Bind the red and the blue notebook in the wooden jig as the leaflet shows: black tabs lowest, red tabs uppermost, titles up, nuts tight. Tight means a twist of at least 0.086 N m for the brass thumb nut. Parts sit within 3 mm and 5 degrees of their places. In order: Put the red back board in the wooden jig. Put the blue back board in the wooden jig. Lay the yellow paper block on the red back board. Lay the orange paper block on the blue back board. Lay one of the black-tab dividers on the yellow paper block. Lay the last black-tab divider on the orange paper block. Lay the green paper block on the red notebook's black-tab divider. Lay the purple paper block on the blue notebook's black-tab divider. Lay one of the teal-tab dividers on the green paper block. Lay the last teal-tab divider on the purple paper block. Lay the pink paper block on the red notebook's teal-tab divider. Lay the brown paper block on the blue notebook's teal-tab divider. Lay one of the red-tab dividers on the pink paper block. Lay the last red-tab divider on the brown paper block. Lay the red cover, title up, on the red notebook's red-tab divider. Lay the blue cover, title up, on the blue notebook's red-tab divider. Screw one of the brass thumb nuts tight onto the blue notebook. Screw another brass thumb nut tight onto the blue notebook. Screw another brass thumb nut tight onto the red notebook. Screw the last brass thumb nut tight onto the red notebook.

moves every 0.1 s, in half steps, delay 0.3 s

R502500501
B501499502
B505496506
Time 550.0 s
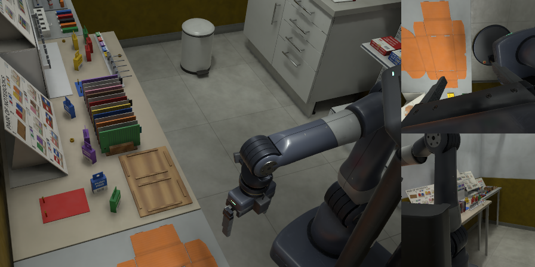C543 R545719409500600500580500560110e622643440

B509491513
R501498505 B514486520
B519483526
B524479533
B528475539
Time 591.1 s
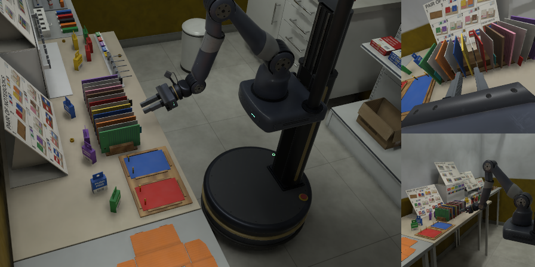C543 R463775580411528464462501593030e530676605

hold
R502498501500500500496
R502498501
hold
hold
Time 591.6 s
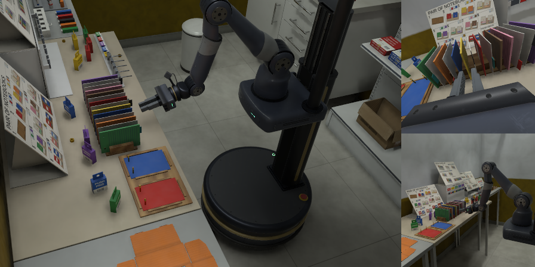C543 R462775580410526464463500593014e529677605

R485496491
R468494479499500502500
R459496476
R455498478
R456498483
R463498488
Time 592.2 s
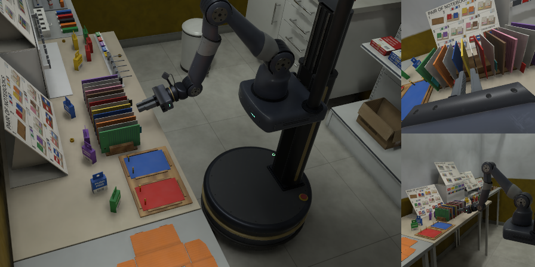C543 R458775578410525464463500593013e529677604

R481498493
hold
hold
R502498501500500500487
hold
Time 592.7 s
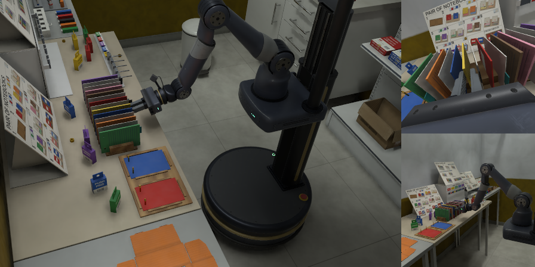C543 R448775573410525464463500593013e527680603

hold
hold
hold
hold
R515482506
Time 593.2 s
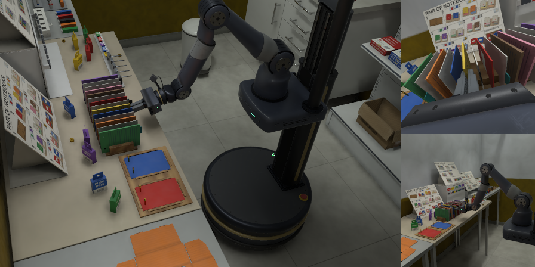C543 R448775573410525464463500593004e527680602

R528466512
R535458516
R535454516
R528438512
R521422508
R518406506
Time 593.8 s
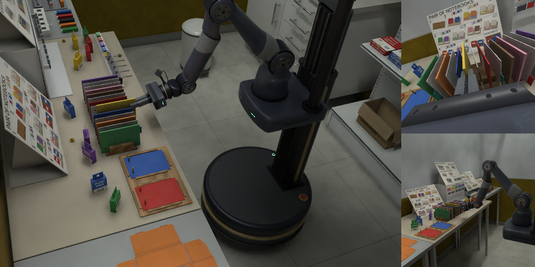C543 R455767576410526464463500593004e534672605

R515402502497500501500
R520428482486500496500
R528460461476500490500
R531488448468500488500
R533502445466500487500
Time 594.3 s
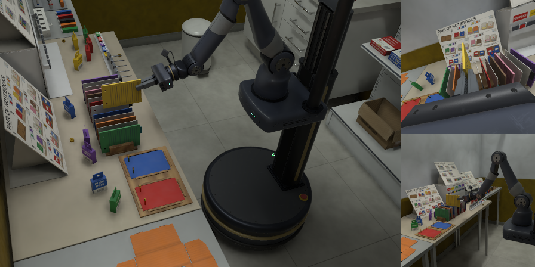C543 R459746577410525464463502593004e549658609

R531506444466500487500
R531506444465500489500
R534506443463498488500
R533506445464498486500
R533504445466500487500
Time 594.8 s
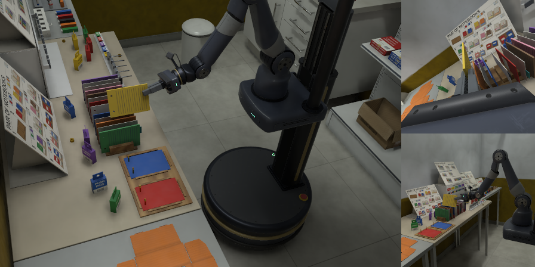C543 R467744562413524457466534588004e555655605

R533506445466500487500
R533506445466500487500
R532506447465500489500
R532508442463498488500
R533514440464498486500
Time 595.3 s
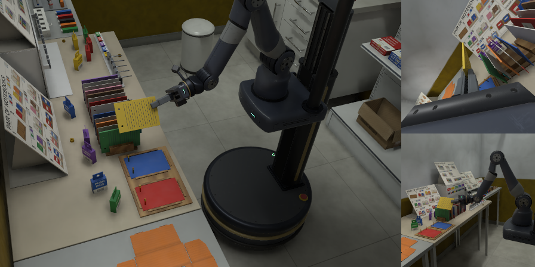C543 R476746547416520449472564571004e555658597

R532524438466500487500
R534534434466500487500
R533548429466500487500
R534558427465500489500
R533564424467500490500
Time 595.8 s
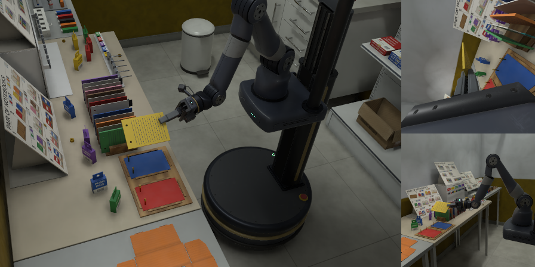C543 R486752528419512443483589543004e554666582

R533564424468498488500
R530560429468498488500
R530558434469500489500
R525544450476500490500
R518530466483500493500
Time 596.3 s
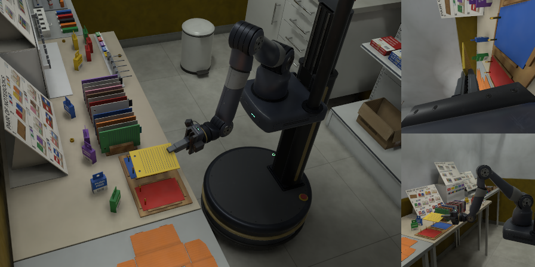C543 R495769507420503440494599513004e554685560

R507514483490500497500
R503504495
hold
hold
hold
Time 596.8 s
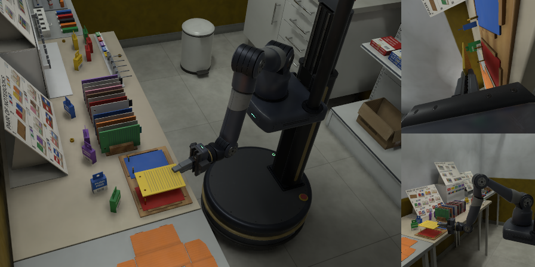C543 R498777498420499440499600499004e556695552

hold
R501496503
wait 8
R500514496
R500530488498498499500
R501532491
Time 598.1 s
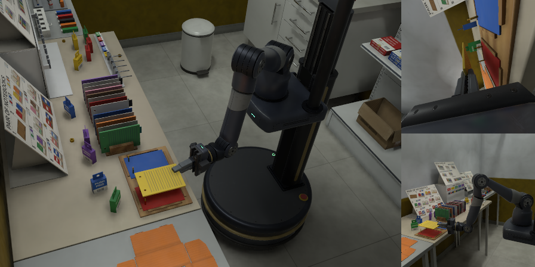C543 R499777499420499440499600500004e556695552

R501526498
R502520501501500498500
R502518501502500497500
R500510500503500490500
R499508502505500484500
